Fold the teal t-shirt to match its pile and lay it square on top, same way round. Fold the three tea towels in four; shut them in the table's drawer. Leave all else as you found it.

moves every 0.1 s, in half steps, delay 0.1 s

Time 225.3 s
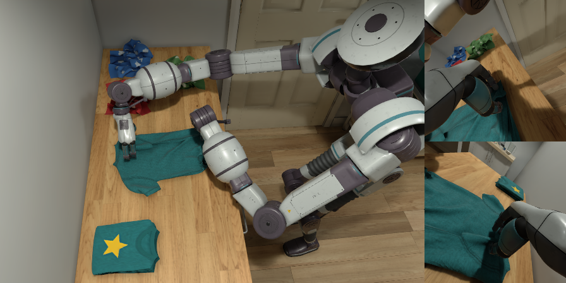C552 R425794468500600500512500401037t521529653i530587654m506587654e515740545 L499796496500600499521499402037t521471653i530414654m506413654e563779384

hold
R500498500 L500498500
R501486498 L500486497
R501474496e497484507 L501472496
R501464493e496482505 L501464493500500503500
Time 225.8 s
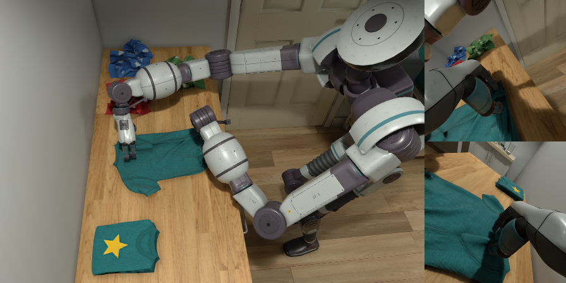C552 R425793467500600500512500401037t521529653i530587654m506587654e515740545 L499795496501600500521500402037t521471653i530414654m506413654e563779384

R501464493e497482503 L502464494
R502466494 L502466494
R502468491 L502468491
R508482468 L502476468
R516492441 L504482444
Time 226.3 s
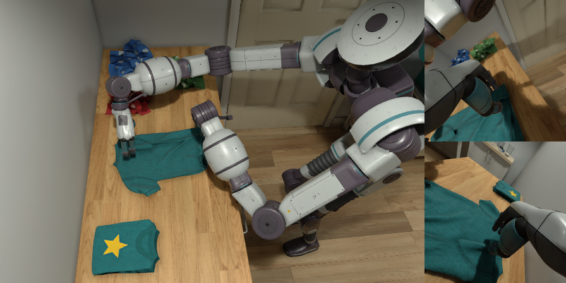C552 R426784465500600500512500401037t521529653i530587654m506587654e514736546 L499786494499600500521500402037t521471653i530414654m506413654e561776382

R525500425 L505488427
R524500422 L505490424
R525502425 L506490428
R522502428e495502471 L505490430
R522502428e495500471 L505490430
